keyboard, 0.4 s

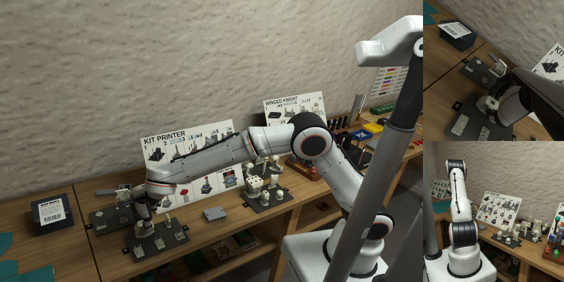R -187 792 764, 2 100 -4, -50 5 86, 30, tips 21 41 176, 34 92 178, 9 92 178, -14 57 88, -30 57 79. Base. Camera 853, 3 51 86, 100 -6 0

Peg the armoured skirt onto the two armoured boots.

> r5 x15 ring 0 1 -4 little -1 1 -2
